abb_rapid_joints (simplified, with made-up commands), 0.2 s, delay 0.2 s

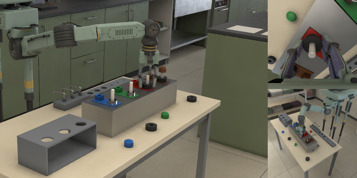R joints 19 109 -93 71 -71 93 106, 804 188 140, 0 0 -100, -80 -59 0, 46. Torso joints 597. Base. Camera 1782 -1434 753, -51 80 -32, 83 56 5
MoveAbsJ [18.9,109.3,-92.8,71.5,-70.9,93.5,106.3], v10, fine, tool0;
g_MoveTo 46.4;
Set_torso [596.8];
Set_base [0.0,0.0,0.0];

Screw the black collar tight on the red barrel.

MoveAbsJ [18.9,109.5,-93.1,71.4,-70.7,93.3,108.9], v10, fine, tool0;
g_MoveTo 36.9;
Set_base [0.2,0.2,0.0];
